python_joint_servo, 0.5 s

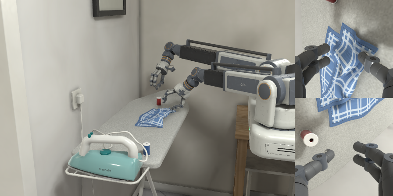R joints 33 93 238 36 -97 -99, 666 -399 1008, 26 53 -81, 27 77 58, 30, tips 0 -24 145, 12 23 147, -12 23 147. L joints -51 84 144 -31 -53 63, 562 -307 931, 65 -16 -74, -75 -6 -65, 44, tips 0 32 145, 12 -30 147, -12 -30 147. Torso joints 659. Camera 209 1355 1451, 27 -92 -28, -96 -28 0
right.servo_j([0.573, 1.629, 0.238, 0.627, -1.686, -1.731])
right.gripper.move(0.030)
right.move_thumb(0.000, -0.024, 0.145)
right.move_index(0.012, 0.023, 0.147)
right.move_middle(-0.012, 0.023, 0.147)
left.servo_j([-0.895, 1.470, 0.144, -0.542, -0.920, 1.107])
left.gripper.move(0.044)
left.move_thumb(0.000, 0.032, 0.145)
left.move_index(0.012, -0.030, 0.147)
left.move_middle(-0.012, -0.030, 0.147)
torso.move(0.659)

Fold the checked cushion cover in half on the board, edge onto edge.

right.gripper.move(0.029)
right.move_index(0.012, 0.022, 0.147)
right.move_middle(-0.012, 0.022, 0.147)
left.servo_j([-0.855, 1.587, 0.121, -0.377, -1.014, 0.956])
left.gripper.move(0.045)
left.move_thumb(0.000, 0.032, 0.146)
left.move_index(0.012, -0.029, 0.147)
left.move_middle(-0.012, -0.029, 0.146)
